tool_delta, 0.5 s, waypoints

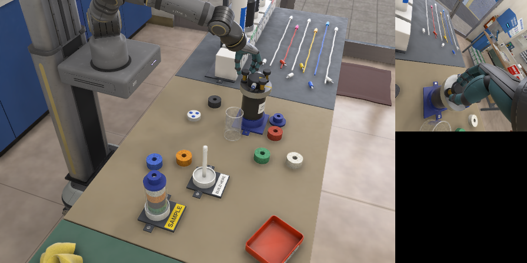R 161 627 1013, -1 100 0, 93 1 38, 32, tips 13 17 105, 18 62 106, 4 61 105. Base. Camera 830, 1 66 75, 100 -1 0

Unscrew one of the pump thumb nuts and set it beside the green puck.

R500500500499501629501t500500500i500500500m500499501 B500500500
